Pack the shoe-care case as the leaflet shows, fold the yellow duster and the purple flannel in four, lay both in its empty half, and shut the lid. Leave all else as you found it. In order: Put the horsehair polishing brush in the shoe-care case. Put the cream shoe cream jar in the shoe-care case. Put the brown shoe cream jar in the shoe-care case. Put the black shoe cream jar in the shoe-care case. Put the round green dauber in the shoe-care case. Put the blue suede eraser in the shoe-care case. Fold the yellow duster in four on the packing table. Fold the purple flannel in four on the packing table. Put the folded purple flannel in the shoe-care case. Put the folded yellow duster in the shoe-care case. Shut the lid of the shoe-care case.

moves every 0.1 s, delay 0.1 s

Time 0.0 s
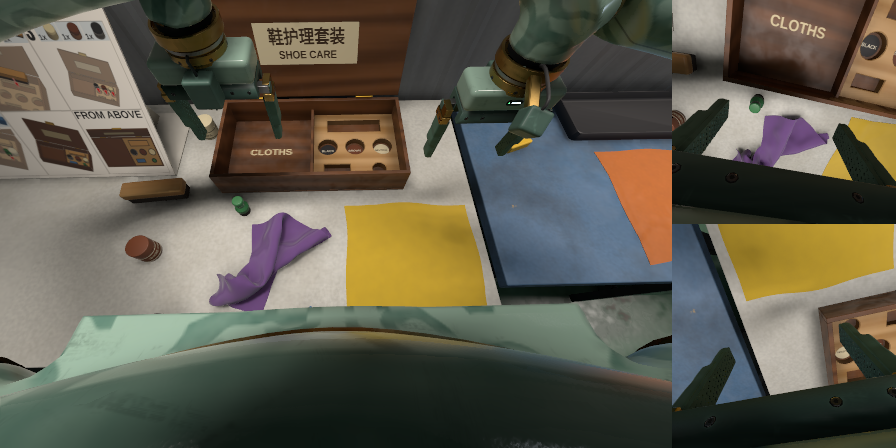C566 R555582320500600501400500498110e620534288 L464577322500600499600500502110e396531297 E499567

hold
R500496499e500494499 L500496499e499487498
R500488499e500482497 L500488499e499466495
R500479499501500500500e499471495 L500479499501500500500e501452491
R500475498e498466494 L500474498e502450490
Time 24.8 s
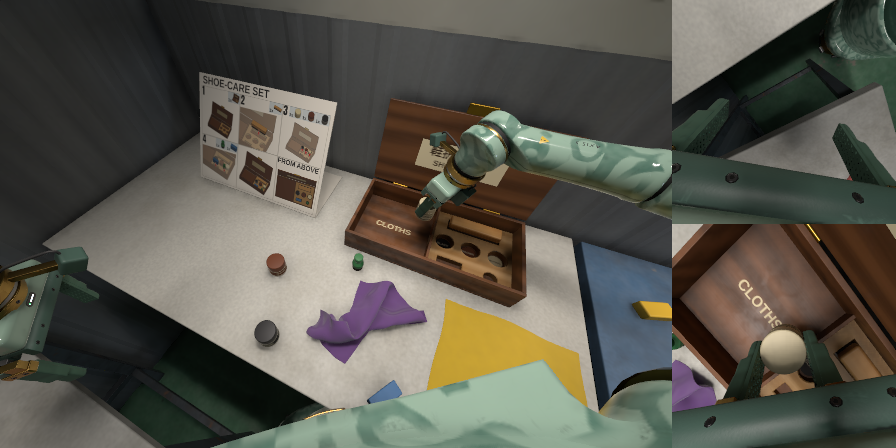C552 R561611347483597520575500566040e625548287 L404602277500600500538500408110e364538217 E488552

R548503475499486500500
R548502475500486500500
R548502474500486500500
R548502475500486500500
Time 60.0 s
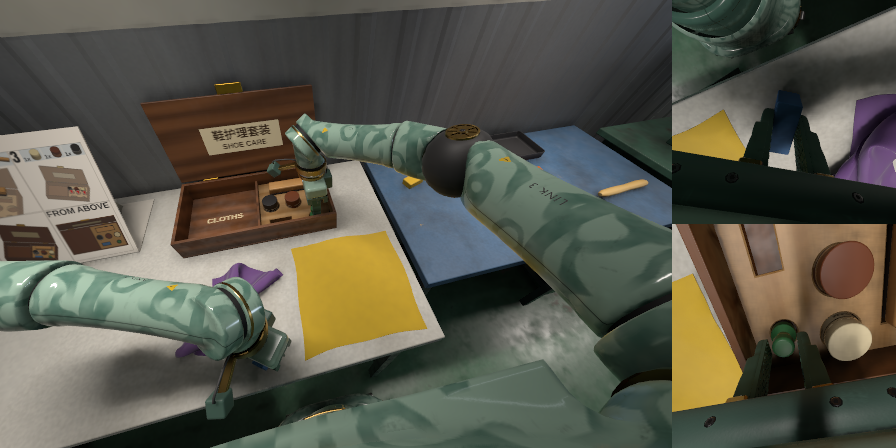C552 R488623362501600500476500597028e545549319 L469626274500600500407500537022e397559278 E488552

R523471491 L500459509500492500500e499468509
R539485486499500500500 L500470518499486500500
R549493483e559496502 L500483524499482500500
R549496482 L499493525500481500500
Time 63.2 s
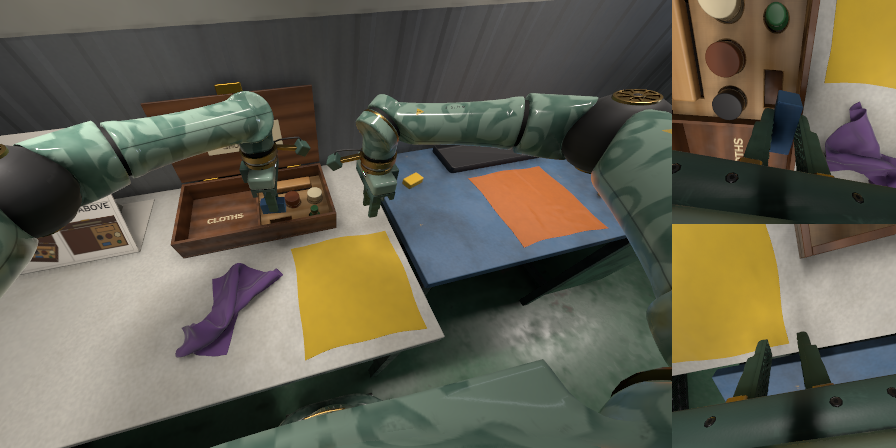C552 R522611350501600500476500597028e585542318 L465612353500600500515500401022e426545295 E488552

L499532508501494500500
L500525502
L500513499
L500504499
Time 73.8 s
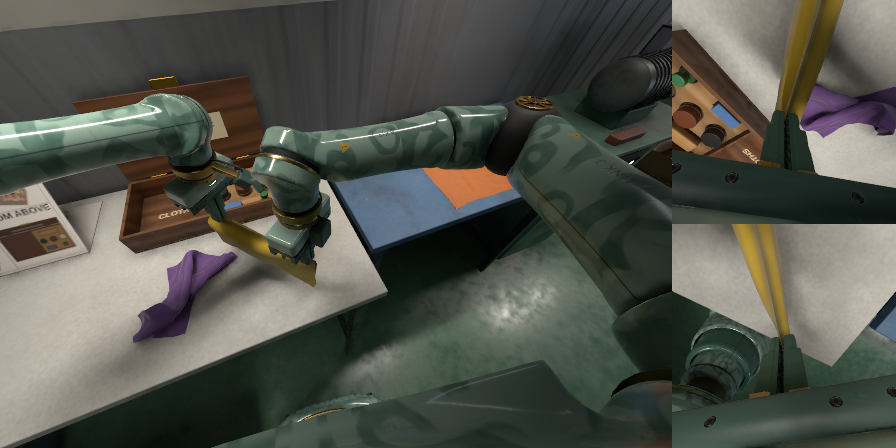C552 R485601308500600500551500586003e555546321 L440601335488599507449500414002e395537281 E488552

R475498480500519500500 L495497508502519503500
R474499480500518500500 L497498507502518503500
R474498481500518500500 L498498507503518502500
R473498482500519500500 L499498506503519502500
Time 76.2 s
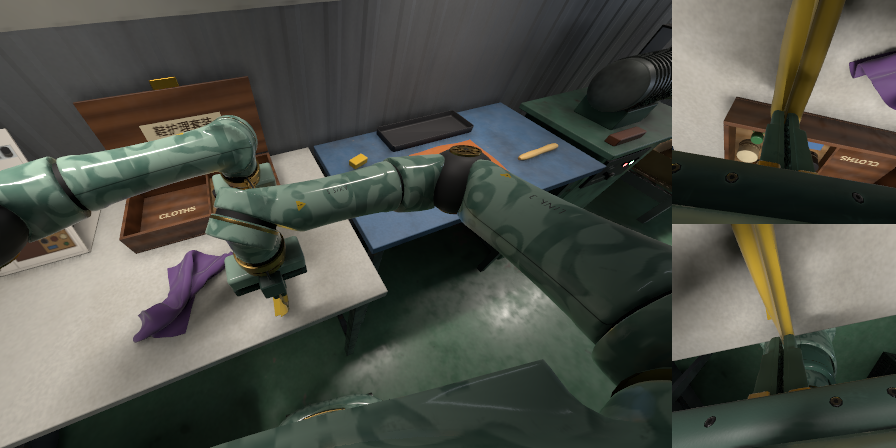C552 R478614299500600501593500536003e550561317 L459613349491597522407500463002e412551289 E488552

R531523510 L529523512
R531524510 L529524512
R530525510 L529524512e537511507
R530525509 L528524512
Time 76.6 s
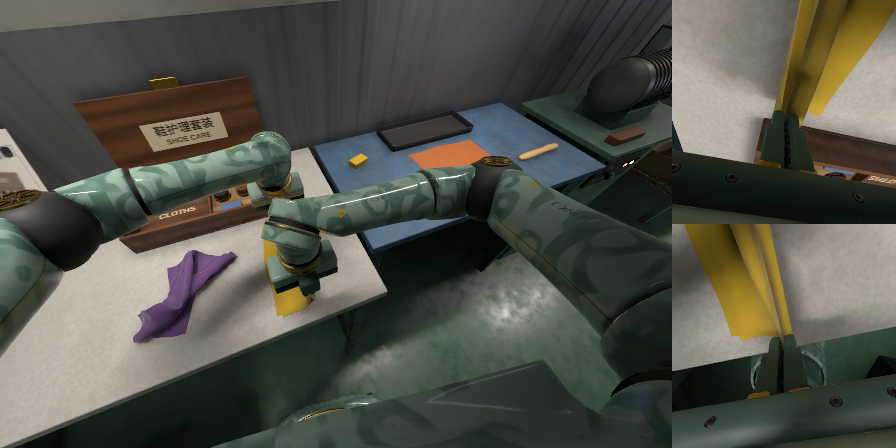C552 R490623304500600501593500536003e563565316 L471624354491597522407500463002e427557292 E488552

R528523509 L526523512
R524519507 L522519509
R519515505 L516513507
R511509502 L508506504
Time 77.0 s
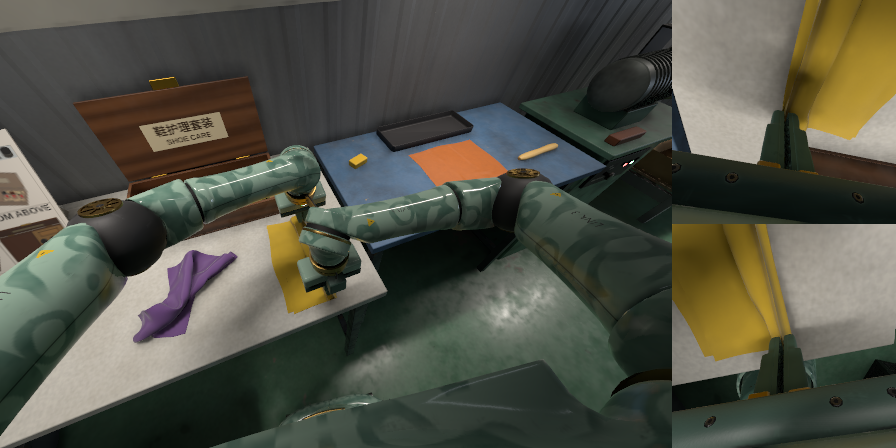C552 R500632308500600500593500536003e572568314 L481633358491597522407500463002e441561293 E488552

hold
L499500501
hold
hold
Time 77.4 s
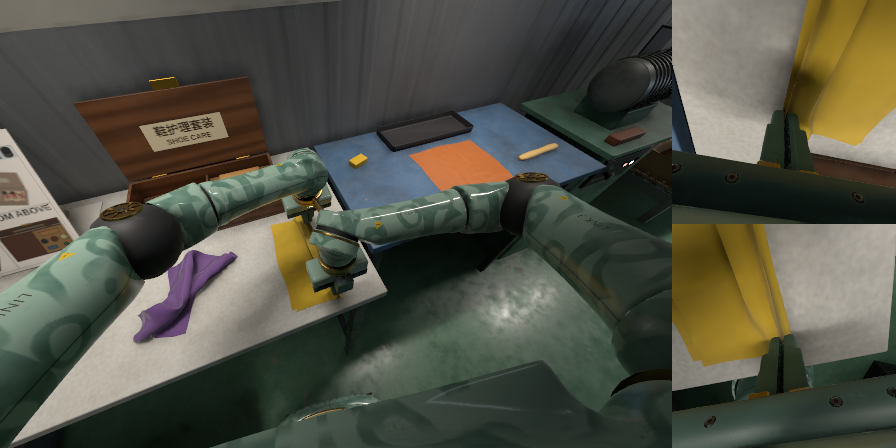C552 R502634309500600501593500536003e573569314 L483634359491597523407500463002e442562293 E488552

hold
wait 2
R506499500499499500513e506503498 L503499503500500501513
R511497502 L508498505
R516490505 L515490506
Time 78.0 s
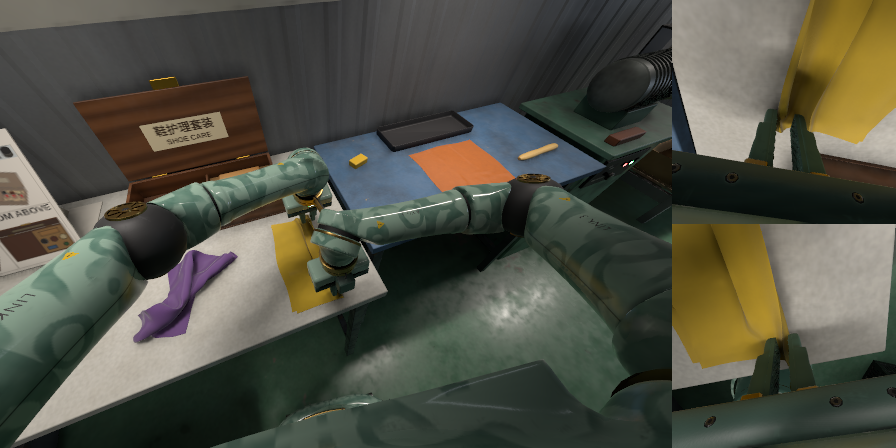C552 R504633309500600500593500537016e576569313 L484633360491597522407500463015e445561293 E488552

R517481507 L517480506500499500500
R514470507501497500500 L512469502500497499500
R510465508501494501500 L504464497500494497500
R509476511502489501500 L496475491499489495500
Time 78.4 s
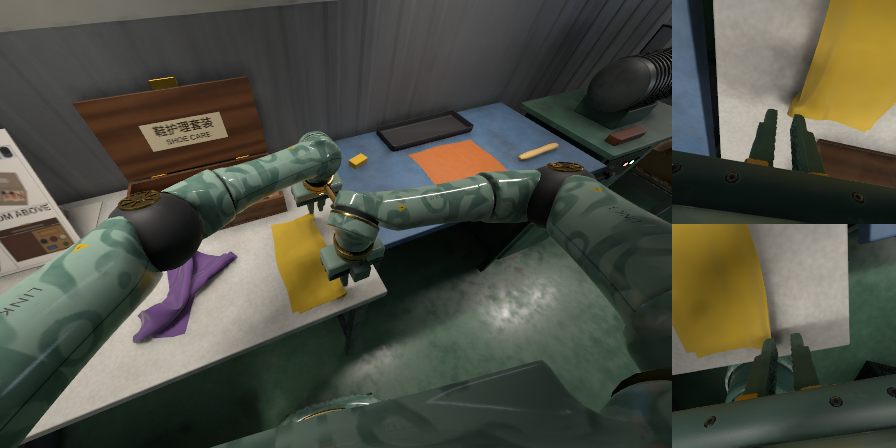C552 R510622312499600501591501541016e582561315 L489622361491597522409501459015e447556294 E488552

R510491514503484502522 L493491486497484494522
R511499515503481503500 L492500483496482493500e477498500
R511499515503481503500 L492500483496481493500
R510499514503482503500 L491500483497481493500
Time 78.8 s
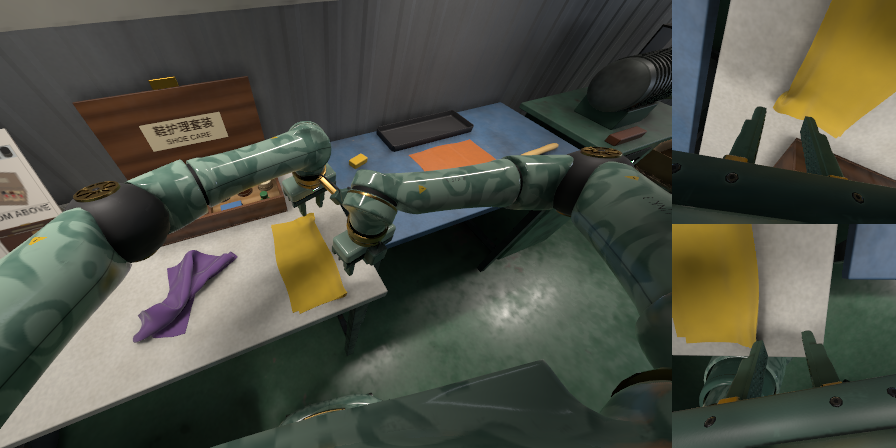C552 R514620318495600504578501562038e589557314 L486620355496599516421507438037e437555294 E488552

R509500514503481503500 L491500483497481492500
R507500514503481504500 L491500483497482492500
R504499513503482504500 L492500483496482493500
R500499512503482504500 L492500483496482493500
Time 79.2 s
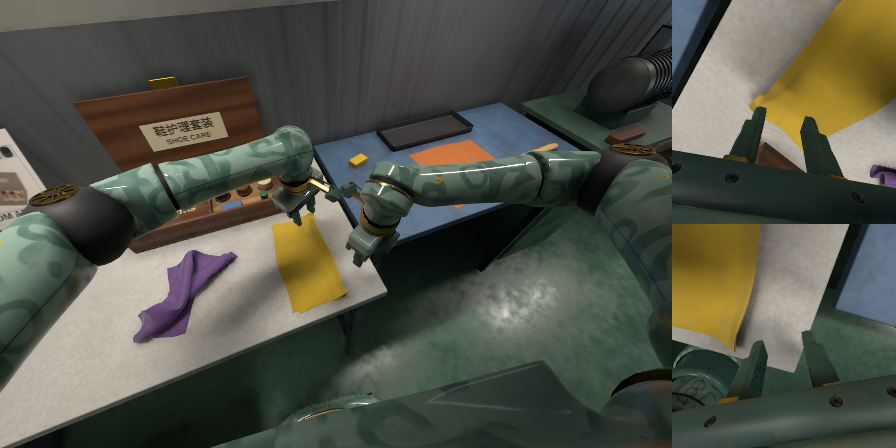C552 R517620324488599506558502581038e595555312 L482620348502599512442511419037e427556293 E488552

R497500511502482504500 L492500484497482493500
R493500509502481504500 L492500484497482493500
R491499509502481504500 L491500484496482493500
R488499507501482505500 L492500484496482493500
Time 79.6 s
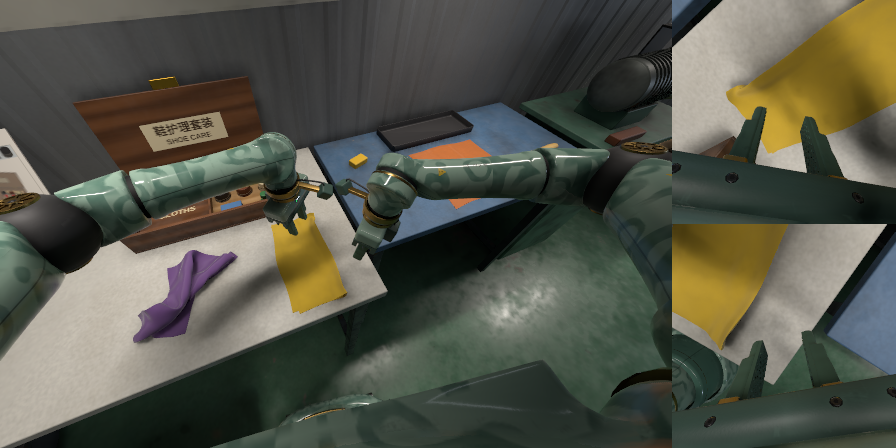C552 R515620329481598505534501594038e595554312 L479620342510599509466512407037e418556290 E488552

R485499506501482505500 L492500484497482493500
R482499505501482505500 L492499484497482493500
R480499505500481505500 L492499484497482493500
R479499504500481505500 L492499485497482492500
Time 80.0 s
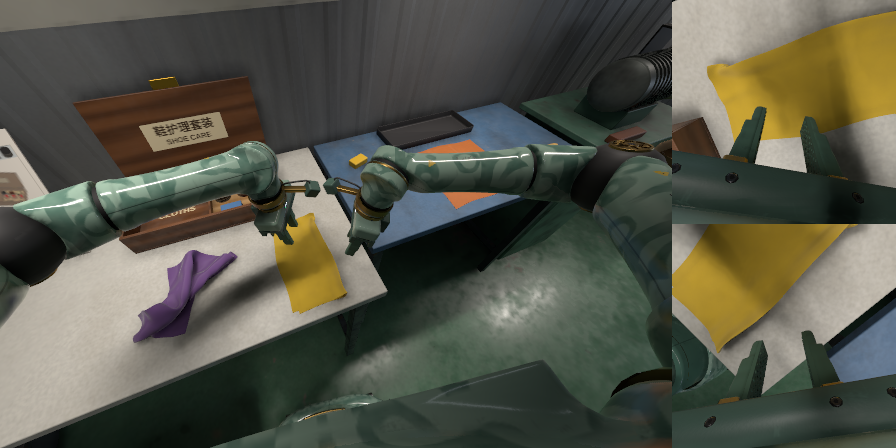C552 R508620331474597499507502600038e591555313 L475620335517598509494510401037e408557286 E488552

R480499504501482505500 L492500485497482493500
R480499504501482505500 L492500484496483493500
R480499504500482505500 L492500484496483493500
R480503504500482504500 L492503486497483493500
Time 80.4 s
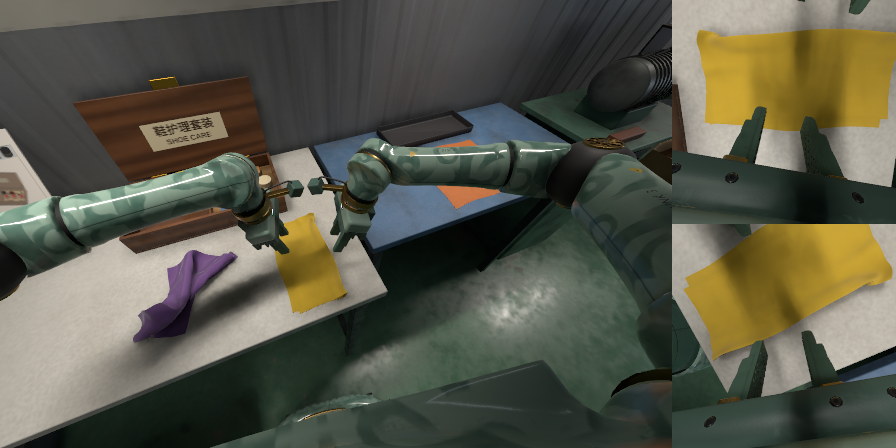C552 R499620333469595492480502598038e584555316 L472620329525596510520504402037e400558281 E488552

R482507504501484504500 L493508487498484493500
R488513502501489503500 L495515491498489495500
R494517500500494502500 L497518495499494498500
R498512500 L499513498
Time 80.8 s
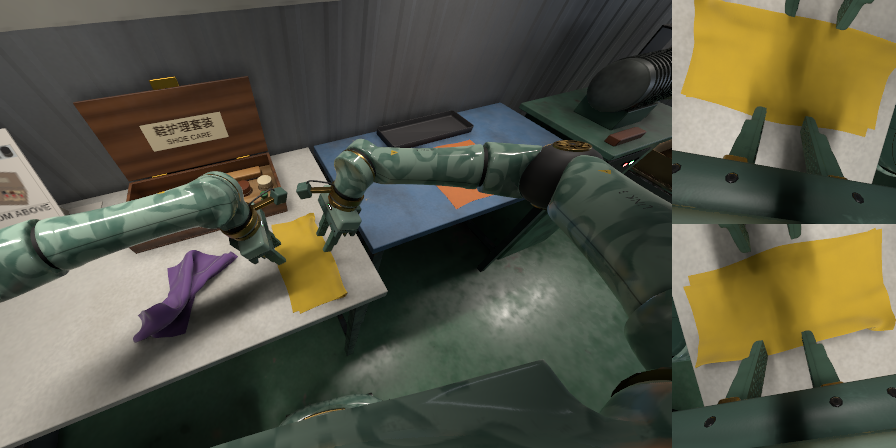C552 R494625334467593487463500593038e578558317 L470625325530595512537500407037e396562276 E488552

R500504500
hold
hold
R501507500 L502506501
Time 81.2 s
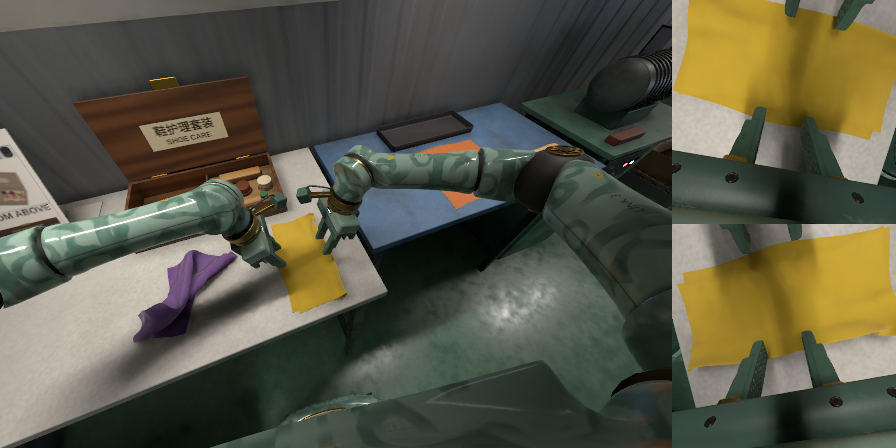C552 R494626334467593487463500593038e578559317 L469627325530595512537500407037e395563275 E488552

R501514501500501500500 L503513503500501500500
R501517501 L504517502
R501515501501501500500 L502515502500501500500
R500513499 L501513500
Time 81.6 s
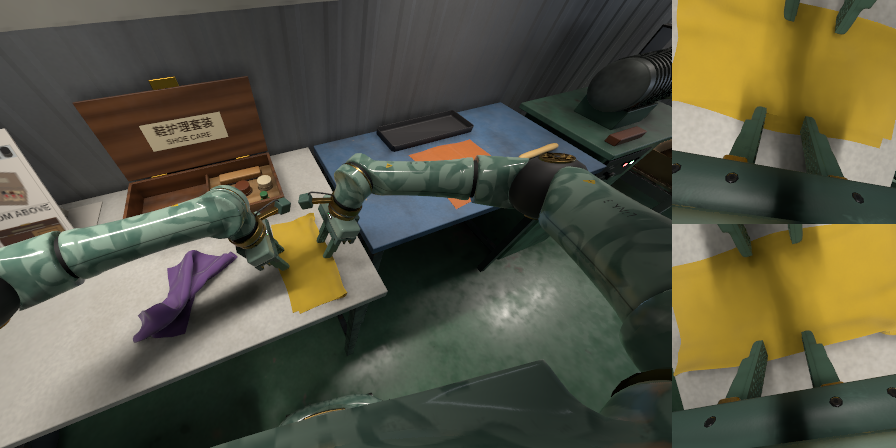C552 R494632335467593487464500593038e577562316 L471633326530595511536500407037e398566276 E488552

R500510499 L500510500
R500506499 L500506499
hold
L500502500
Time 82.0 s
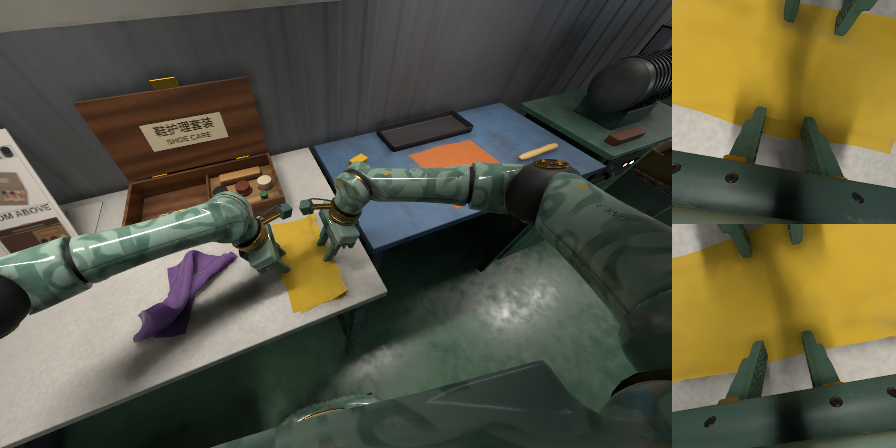C551 R494635335466593488464499593037e577564315 L471635326530595511536500407037e398568276 E488552

hold
R500501500499500500490 L500502499500500500490
R500502500499500500490 L500502500500500500490
R500502500500500500490 L499503500500500500490
R501502499500500500490 L499503500500500500490
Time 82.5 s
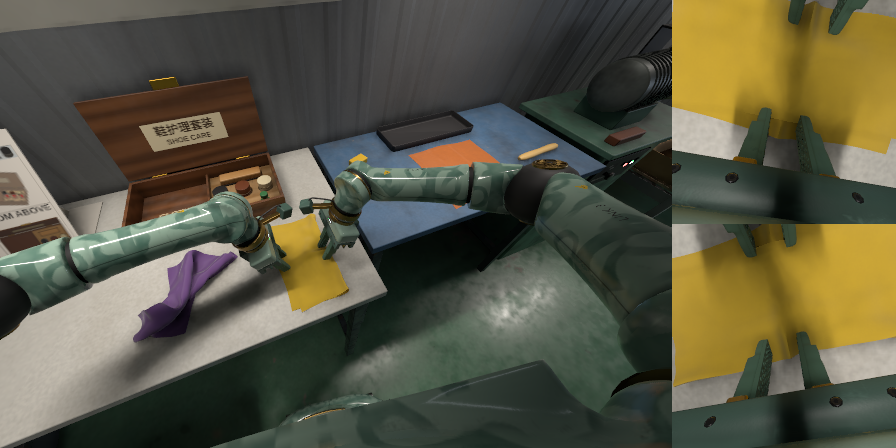C551 R494635335466593487464500593019e576564316 L471635326531595511536500407018e399568276 E488552

R501502499500500500490 L499502500500500501491
R500502499500500500491 L499502500500500501491
R500502500500500499495 L500502499500500500495
L500502499500500500500
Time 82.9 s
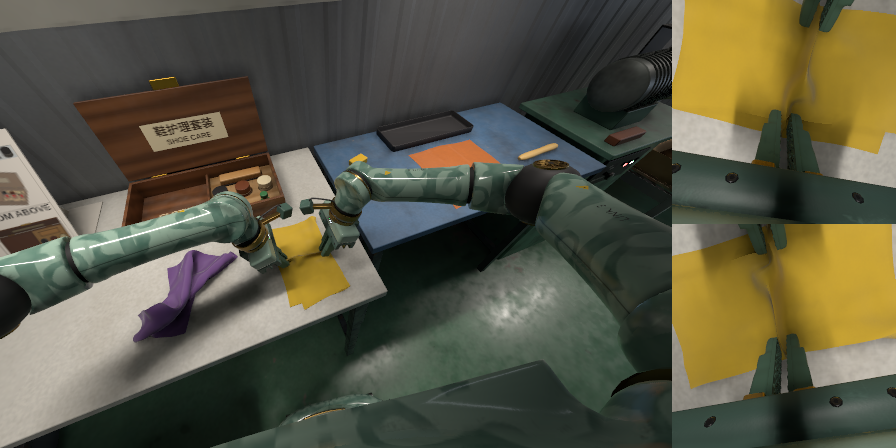C551 R494635335466593487464500593003e577564315 L471635326530595512536500407002e398568276 E488552

R501501499 L500501499
R501497499 L500498499e500495503
R501494499 L500495499
R500494500500500500490 L500494500500500500490
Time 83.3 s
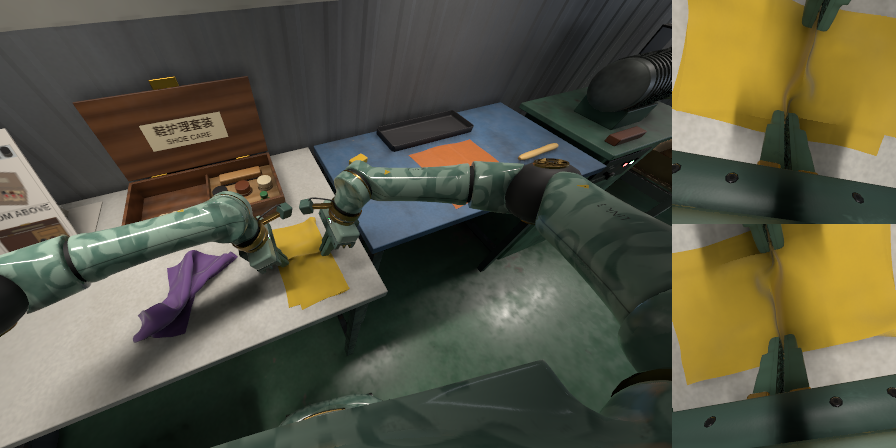C552 R494634334467593487464500593003e577563315 L471634326530595511536500407002e398566276 E488552

L500496500
hold
hold
R500490499 L500490499
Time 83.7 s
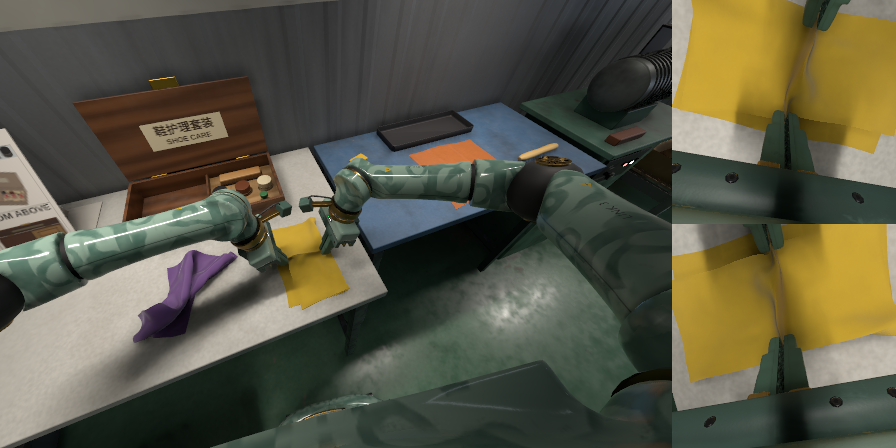C552 R494633335467593487464500593003e577563316 L471634326530595511536500407002e398566276 E488552

R501479497 L501479497
R504468492 L503468492
R506463486 L506463486
R509465477 L509465477
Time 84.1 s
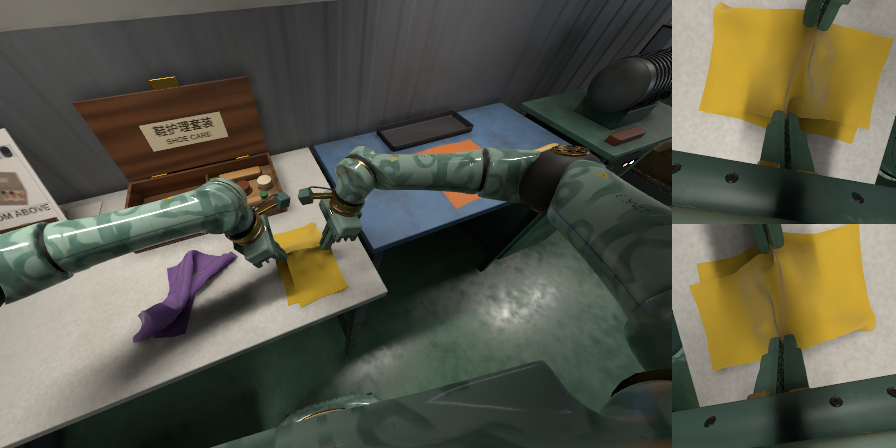C552 R495621332467593488464500593003e581557316 L472622323530595512536500407002e395560276 E488552

R512470469 L512470469
R515475464 L515476463
R516479461 L516480460
R516481459499499500500 L516482459499499500500
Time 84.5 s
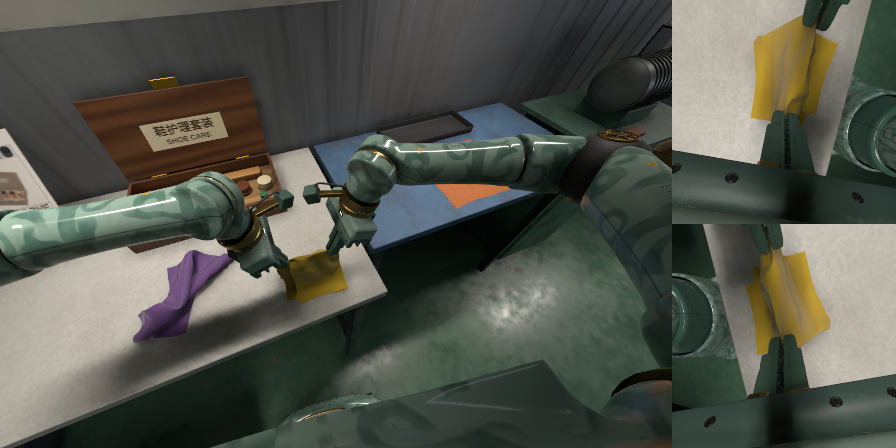C552 R501610318466593488465499593003e590552314 L477611309530595512536501407002e393554277 E488552

R516482459 L516482459
R515483460 L516483460
R515484463 L515484462
R511487471 L512487470
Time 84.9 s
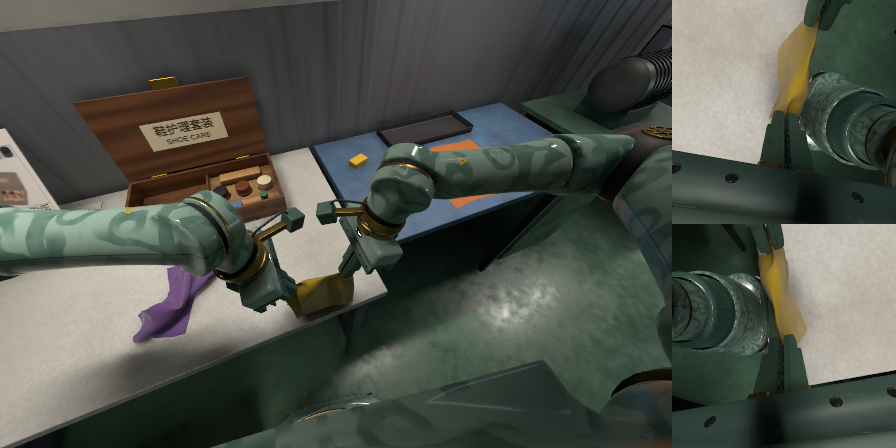C551 R507603302466593488464499593003e598549312 L483604293530595512537500407002e395549279 E488552

R508491479 L508491479
R504495488 L505496489
R501498496500499500500
hold
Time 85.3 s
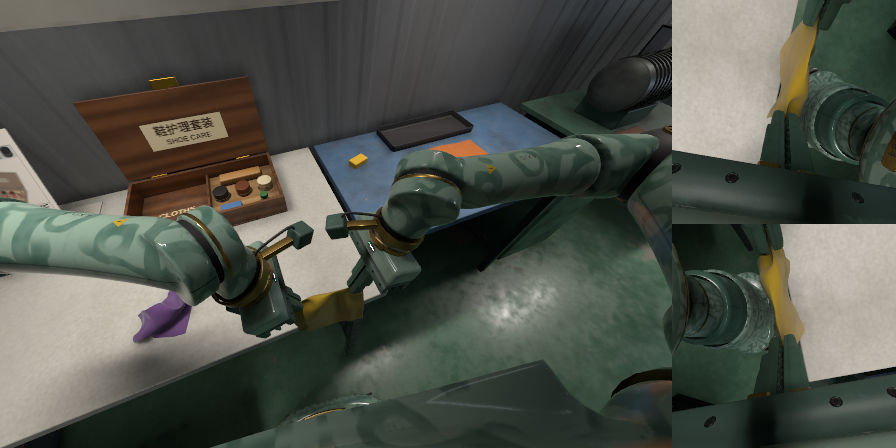C552 R509601296466593487464500593003e599548311 L486602287530595511537500407002e397547281 E488552

hold
R500500499
hold
R499503504 L498502504
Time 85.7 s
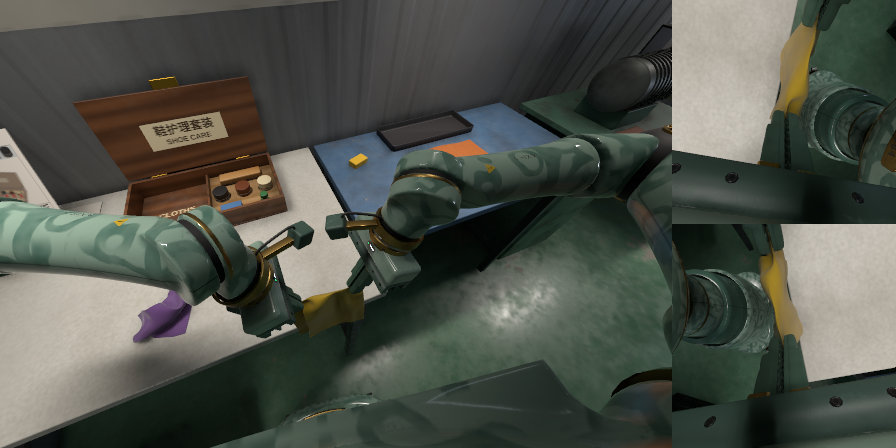C552 R509601296466593487463500593003e599548311 L486602287530595511537500407002e397548281 E488552

R495508512 L494508512
R491515521 L491515521
R488520528 L488520528
R487522531 L487522532
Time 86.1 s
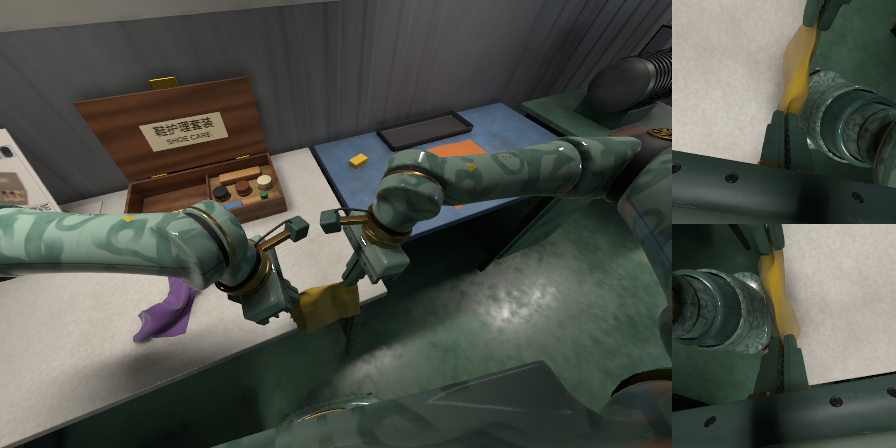C552 R506607304467593486463500593003e596551312 L482607295530595511536499407002e394551278 E488552

R487522532 L486522532
R487523533 L486522532
R487523533 L486523532
R487524532 L487524532
